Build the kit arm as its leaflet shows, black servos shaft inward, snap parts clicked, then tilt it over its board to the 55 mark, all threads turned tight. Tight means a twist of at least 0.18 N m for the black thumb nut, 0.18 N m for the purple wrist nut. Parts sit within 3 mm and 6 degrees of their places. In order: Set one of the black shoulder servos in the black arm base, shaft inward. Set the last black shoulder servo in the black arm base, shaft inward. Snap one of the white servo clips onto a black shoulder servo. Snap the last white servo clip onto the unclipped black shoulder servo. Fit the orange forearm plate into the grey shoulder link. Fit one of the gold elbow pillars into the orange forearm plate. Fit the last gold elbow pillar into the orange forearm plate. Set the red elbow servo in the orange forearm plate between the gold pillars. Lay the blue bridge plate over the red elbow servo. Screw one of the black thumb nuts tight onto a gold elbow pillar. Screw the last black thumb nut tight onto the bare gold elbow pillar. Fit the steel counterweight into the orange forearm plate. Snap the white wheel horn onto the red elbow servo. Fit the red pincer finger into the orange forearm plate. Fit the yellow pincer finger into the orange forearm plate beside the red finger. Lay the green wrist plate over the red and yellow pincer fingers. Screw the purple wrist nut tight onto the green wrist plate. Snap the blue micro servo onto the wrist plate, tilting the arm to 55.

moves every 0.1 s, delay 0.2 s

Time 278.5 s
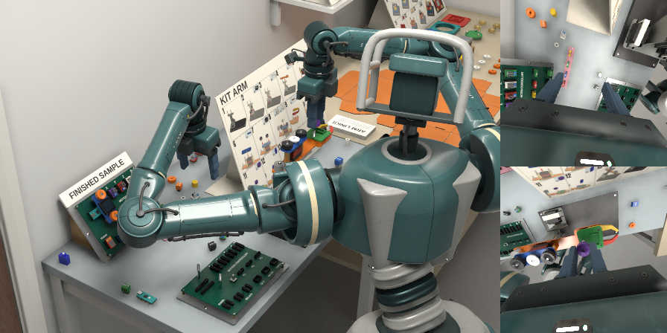C533 R540730645499600498555502584023e611692662 L472747619509598515586500448072e448729548

R500505500
R500505500
R500503500
hold
hold
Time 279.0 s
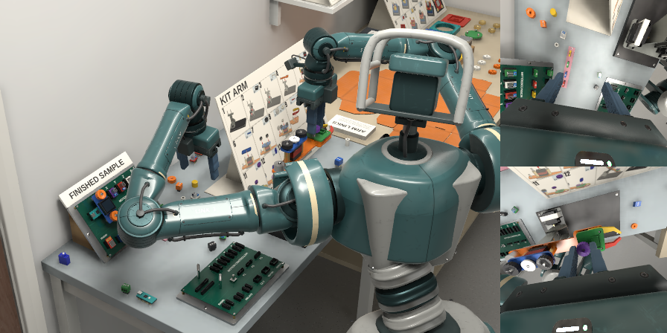C533 R540732645499600498555502584023e611693662 L472747619509598515586500448072e448729548

R500503500
R500505500
R500505500
R500504500
hold
hold
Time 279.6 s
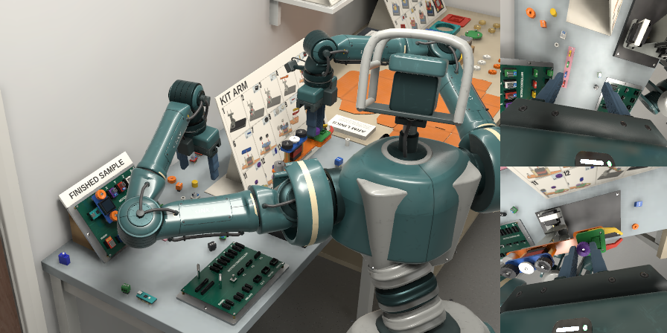C533 R540734645499600498555502584023e611694663 L472747619509598515586500448072e448729548

R500502500499523500500e504492497
R500502501499546500500
R500502501500555500500
R501502501500556499500
R501502501500555499500e504484490
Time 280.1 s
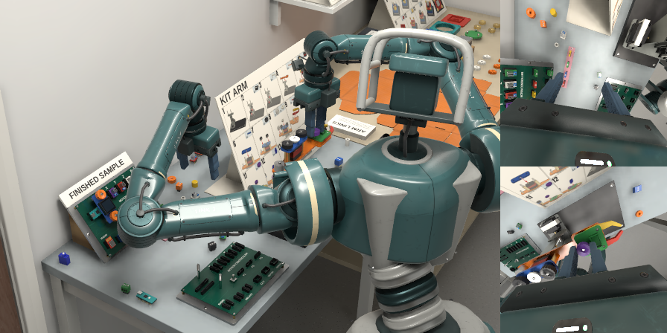C533 R539734644498600498585502553023e613690661 L472747619509598515586500449072e448728548

R501502501500556499500
R501502501500556499500
R501502501500556499500e503483487
R501501501500556499500
R501501501500557499500
